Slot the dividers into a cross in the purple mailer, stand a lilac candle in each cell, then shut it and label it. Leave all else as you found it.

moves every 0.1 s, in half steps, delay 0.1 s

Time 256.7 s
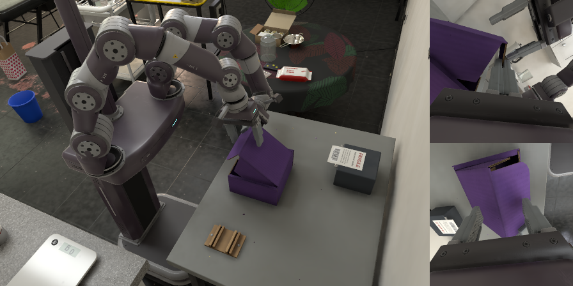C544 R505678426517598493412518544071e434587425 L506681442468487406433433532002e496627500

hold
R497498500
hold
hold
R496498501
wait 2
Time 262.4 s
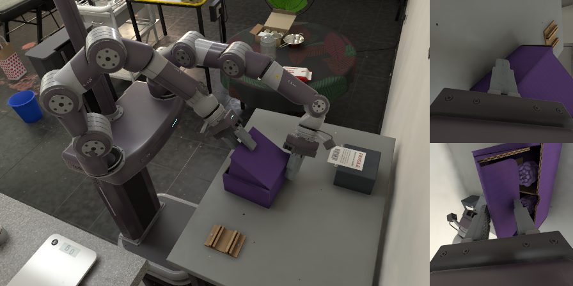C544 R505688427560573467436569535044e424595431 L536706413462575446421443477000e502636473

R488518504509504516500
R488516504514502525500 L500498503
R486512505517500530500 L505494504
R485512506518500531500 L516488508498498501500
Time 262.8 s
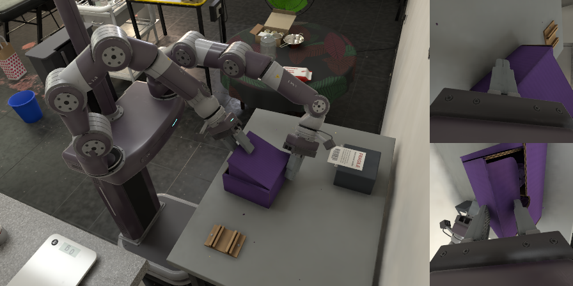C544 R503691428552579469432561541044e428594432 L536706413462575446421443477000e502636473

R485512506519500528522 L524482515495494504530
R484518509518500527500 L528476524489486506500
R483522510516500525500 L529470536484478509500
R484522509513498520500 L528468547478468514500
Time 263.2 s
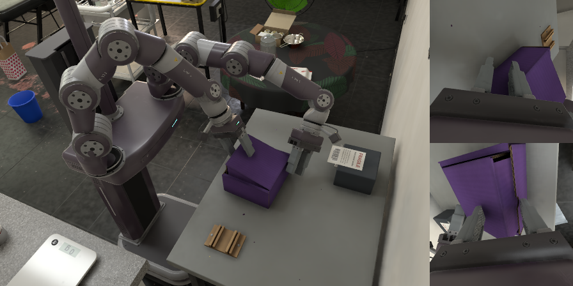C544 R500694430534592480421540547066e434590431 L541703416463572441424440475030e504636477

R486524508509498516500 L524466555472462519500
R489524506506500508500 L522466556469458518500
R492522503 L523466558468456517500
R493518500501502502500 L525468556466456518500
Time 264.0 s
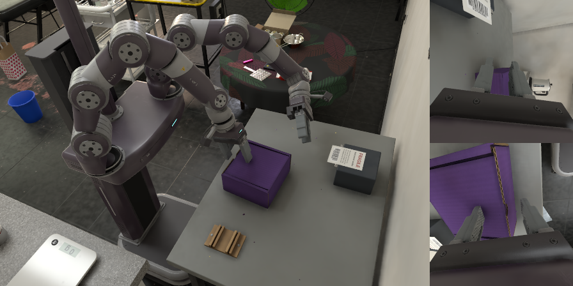C544 R497701431524596486417527549066e439593431 L552689439499530405461412473030e502626500

L535482514468454527500
L538492494469456526500
L539502478471456524500
L534510469476462521500
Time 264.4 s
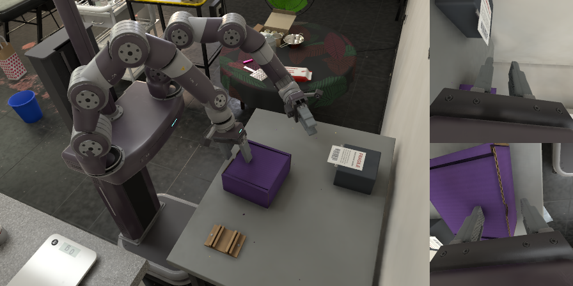C544 R497701431524596486418528549066e439593431 L560686443528509405487402486030e501627502

L529514466481472514500
R496514501 L518514471489484508500
L510510480495492504500
L504504489498496501500
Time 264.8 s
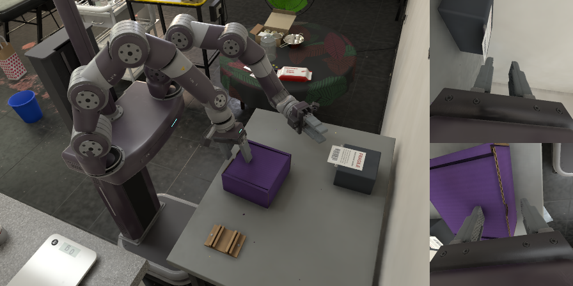C544 R497701431524596486418528549066e439593431 L566688437547500412500400499030e501632496

hold
hold
hold
R496506501 L500506500
R497496500 L503514500500502500500
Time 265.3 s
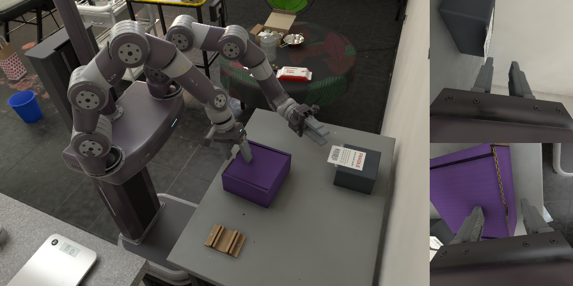C544 R497701431524596486418528549066e439593431 L567689436549500413500400500030e501633495

R499476498 L506522501
R502456496501500502497 L506526498500502500500
R510450490499500498500 L506524488
R524452482498500494497 L510520480
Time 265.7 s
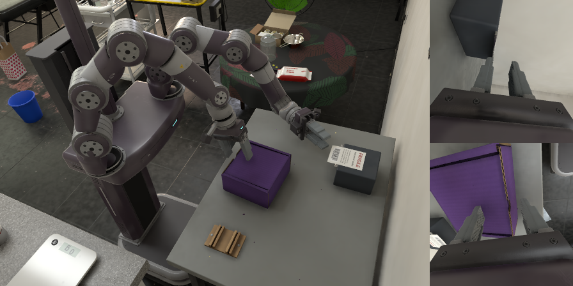C544 R498696431523596486417526549064e437591430 L569694436547500412500400500030e503637495

R540458473497500492497 L512512473
R549460466494502492497 L512506473
R551464462493502490497 L510500477
R554464462493500488497 L505498484
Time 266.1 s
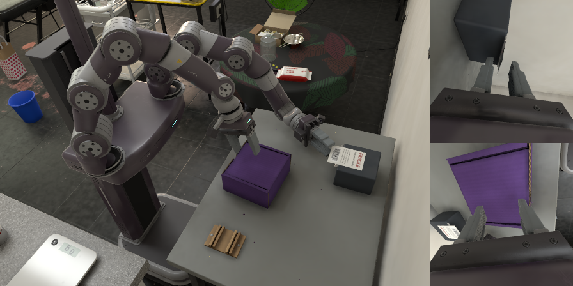C544 R506687426527595484419531549058e437589428 L572697431547500412500400500030e504642492

R552466463493500488497
R546466465493500490497
R535474474494500492497
R522484483495500494497 L499498498
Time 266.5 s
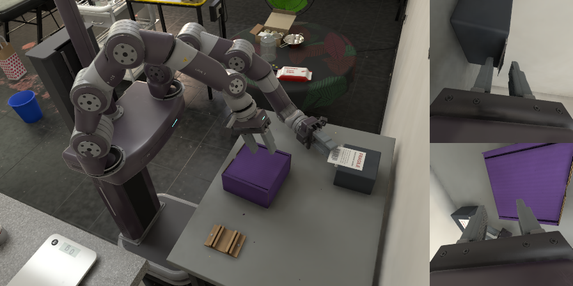C544 R518680418534592480421539547052e439590426 L573697429547500412501400500030e504643491

R508492491498500497497
R500496497499500498497
R497498500502500499497
R497498500502500499497
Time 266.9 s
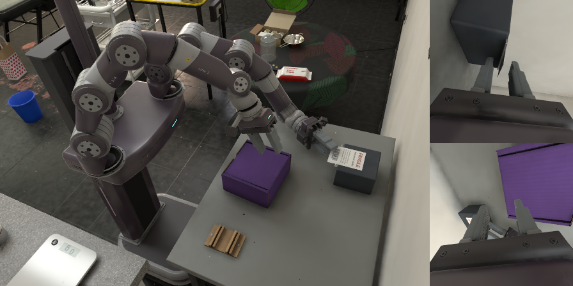C544 R521678416536591478422542547046e440591425 L573697429547500412501400500030e504643490

R497498500500500500497
R498498501500500500497 L498498501500500500497
R498498501500500500497 L498498501500500500497
R497498500500500500497 L497496500500500500497
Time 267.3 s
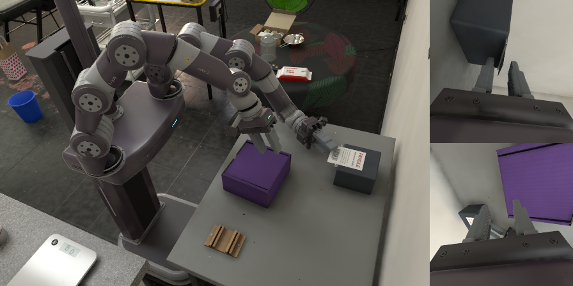C544 R521678416536591479422542547040e440591425 L573697429547500412501400500027e504643490

R497498500499500498497
R497498500499500498497 L497498500500500500497
R497500500500500500497
R497500500500500500497 L497498500499500498497
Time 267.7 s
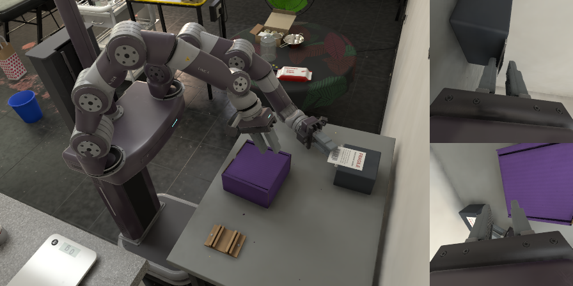C544 R521678416537590478422543547034e440591425 L573697429547500412501400500021e504643490

R497498500500500500497
R497498500500500500497 L497498500502500499497
R497498500500500500497
R497498500500500500497 L497498500500500500497
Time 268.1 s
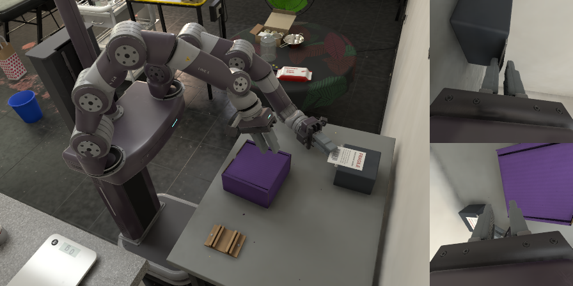C544 R521678416536591478422542547028e440591425 L573697429547500412500400500015e504643490

R497498500500500500497
R499498498500500500497 L499498498500500500497
R499498498500500500497
R497498500500500500497 L497496500500500500497
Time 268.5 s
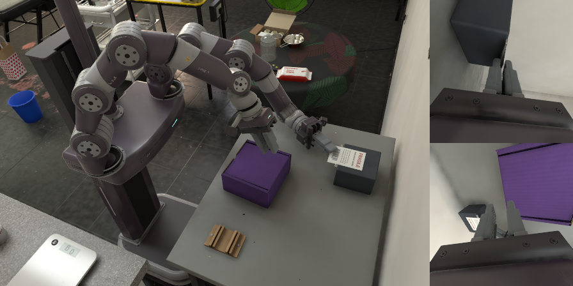C544 R521678416536591478422542547022e440591425 L573697429547500412500400500008e504643490

R497498500502500499497
R497498500502500499497
R497498500500500500497
R496498501500500500497
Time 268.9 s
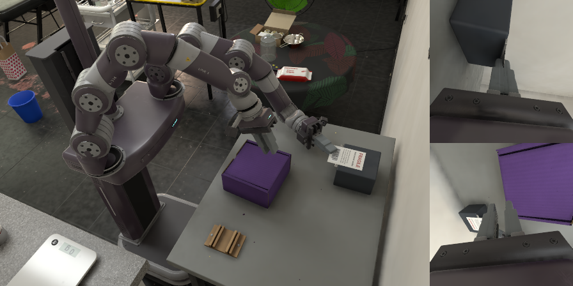C544 R521678416536591479422542547016e440591425 L573697429548500412500400500000e504643490

R496498501500500500497
R497498500500500500497
R497498500500500500497
hold
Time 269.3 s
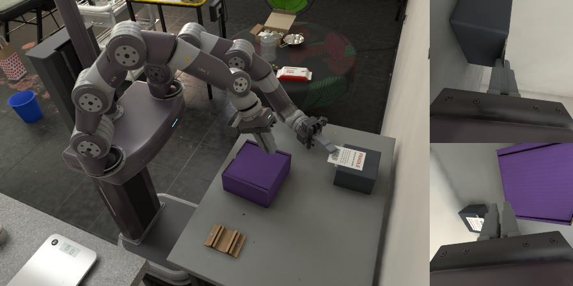C544 R521678416536591479422542547010e440591425 L573697429548500412500400500001e504643490

R497498500499500498497
hold
R497500500500500500500
L496494501
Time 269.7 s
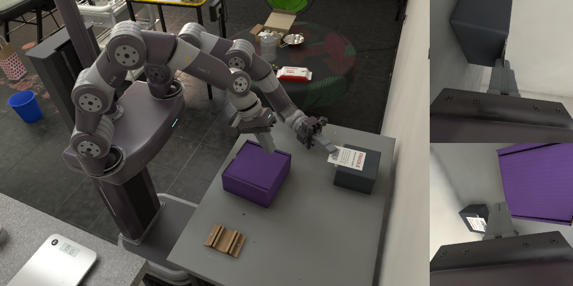C544 R521678416537590478422543547000e440591425 L573697429548500412500400500001e504643490

R497498500 L496488501
L493480500
L490470500
L483460500502500496500
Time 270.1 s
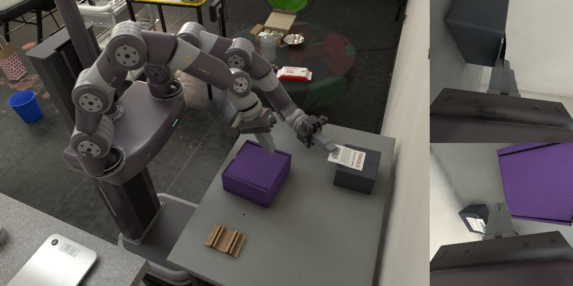C544 R521678416536591478422542547000e440591425 L572695429548500412500400500000e504641491

L473456500505500494500
L452454499512496486500
L428458497516494478500
L407462500518492474500
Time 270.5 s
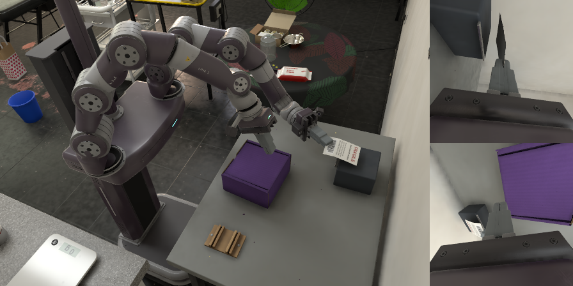C544 R521678416536591478422542547000e440591425 L567687429549502413495400496000e499630491

L395468506519494476500
L390476517515496484500
L388482527510498490500
L390492533504502499500
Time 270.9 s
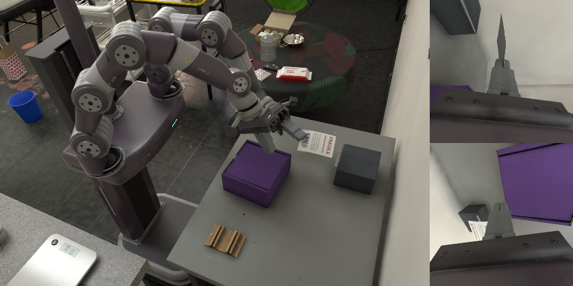C544 R521678416536591478422542547000e440591425 L545680431554505416481404482000e485616490

L393498530499506508500
L397508512493510518500
L398516491489514526500
L406524471486516531500
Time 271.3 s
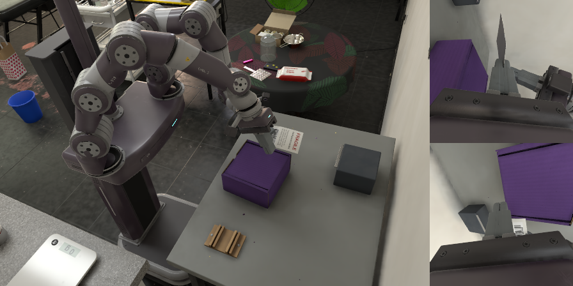C544 R521678416536591478422542547000e440591425 L523680436552508415485403482000e475610492

L416526458486516531500
L434522462488512524500
L454514472490510517500
L475508486494506509500
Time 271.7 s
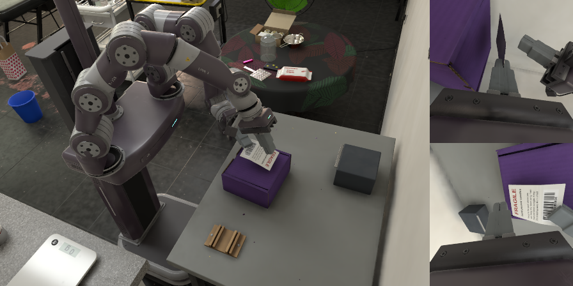C544 R521678416536591478422542547000e440591425 L506685429542509409504400492000e473613486

hold
L497498500
hold
hold
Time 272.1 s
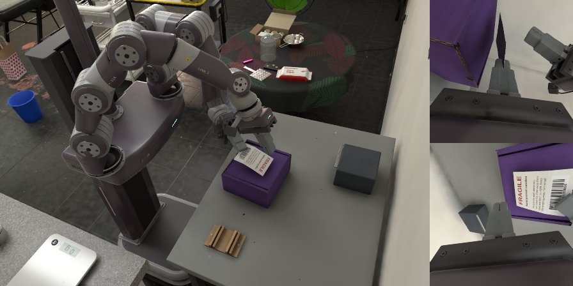C544 R521678416536591478422542547000e440591425 L503687427539508408508400495000e473614485

R497508500 L500504500502500503500
R498522501 L501514502505500506500
R498538501 L504524502506500508500
R497550502 L507528502507500510500
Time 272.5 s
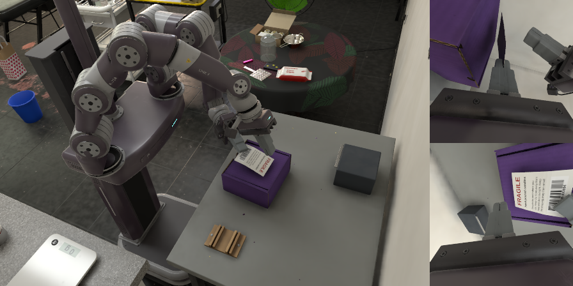C544 R521681416536591478422542547000e441592425 L503688427538510408511401493000e474614485

R496554501 L504524502507500510500
R496550501 L501516502505500506500
R496540501
R497530502 L498498501501500502512
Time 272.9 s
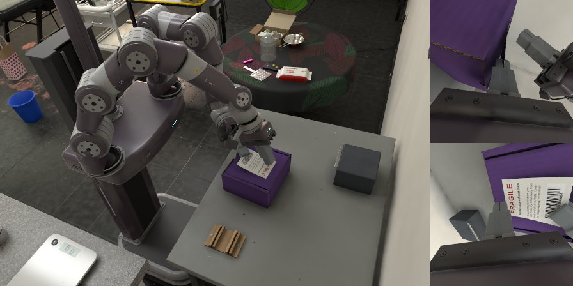C544 R521692416536591478422542547000e446596425 L505693427538517409517402489000e476616484

R498520501 L497492500
R497514500 L497492500
R497508500 L496492501
R499506498 L497492502
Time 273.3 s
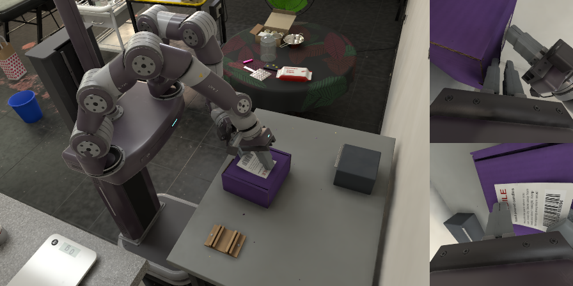C544 R520697417536591478422542547000e448598426 L505692427537518409518402488012e475615485

L496492508
L493490518
R499502498 L488486531
R497496500 L486482545
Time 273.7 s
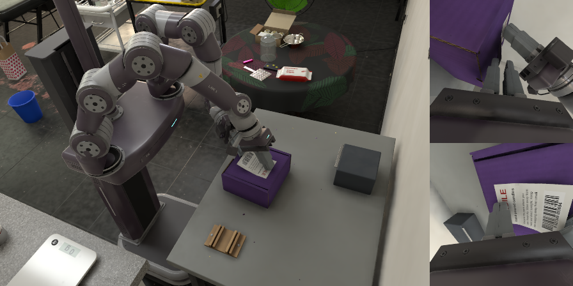C544 R520697417537590478422543547000e448598426 L504691429538518409518402488012e474613487

R486488505 L495474556
R477482512 L505468564
R466486521 L514462569499500498500
R459500526 L521460572499500498538
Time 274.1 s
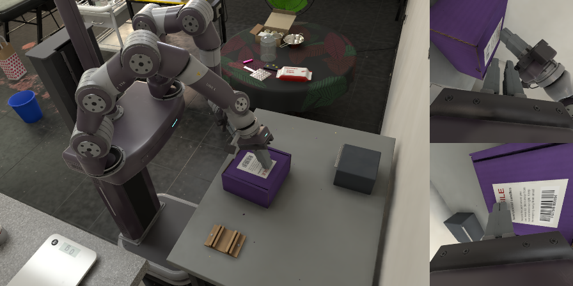C544 R518695418536591478422542547000e446597426 L503686441538518409518402488012e473608496

R467512520 L528460574
R484518509 L533462570
L532464563
R496500501 L529466556
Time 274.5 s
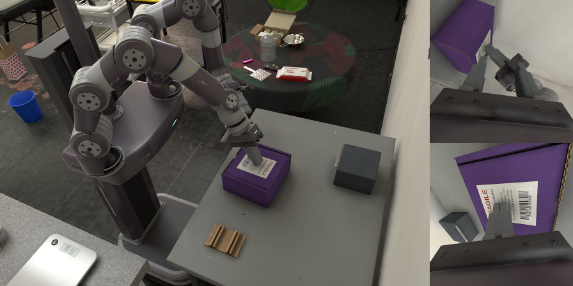C544 R512697422537590478422543547000e443596428 L508678457538517409517402489050e471601509

R488490504 L520476537
R478482511 L510486520
R470488517 L502494506
R464502519
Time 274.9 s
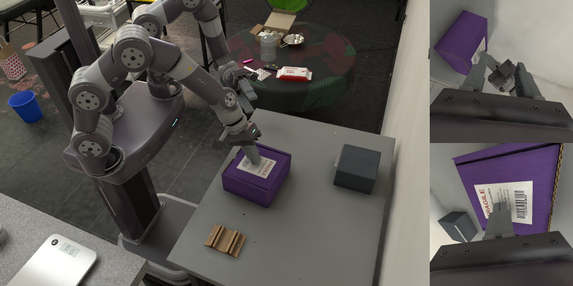C544 R510695423536591478422542547000e440594428 L513673465538518409517402488050e469598514

R474514515
R488518507
R496506501
R497488500502500499540
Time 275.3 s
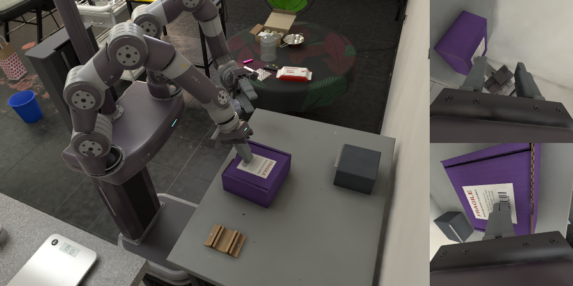C544 R505697426536590478422543546000e438594430 L513673465538517409517402488050e469598514

R494466495500500500540
R486444491500500500540
R466438478500500500511
R445442464
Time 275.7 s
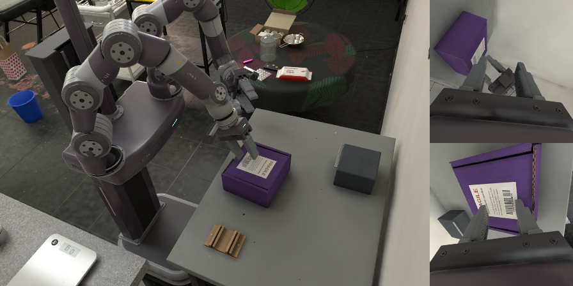C544 R504691425537590478422543546048e434590429 L513673465538517409517402489050e469598514

R430446453
R424450449
R435460456 L497498500
R450470467
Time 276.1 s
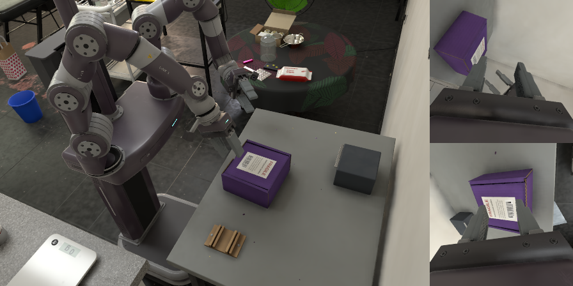C544 R491679416537590479423543546050e418582424 L513673465538517409517402488050e469599514

R471484482
R490492493
hold
hold
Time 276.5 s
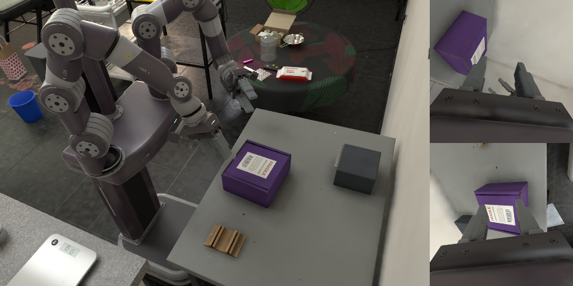C544 R485675412537590479423543547050e410579423 L513673465538517409517402488050e469598514

hold
hold
R499500498
hold
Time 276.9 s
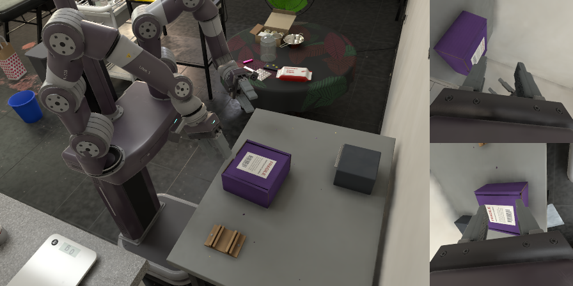C544 R485675412537590478422543547050e410579423 L513673465538517409517402488050e469598514

hold
R500498500
hold
hold
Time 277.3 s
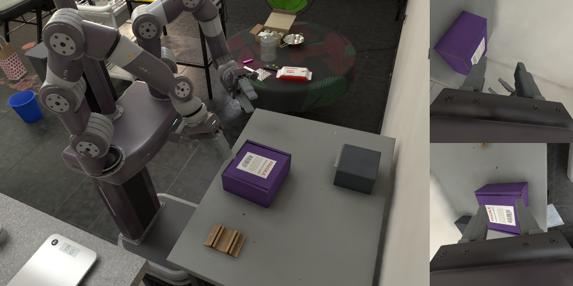C544 R485675412537590478422543547050e410579423 L513673465538517409517402488050e469598514

done
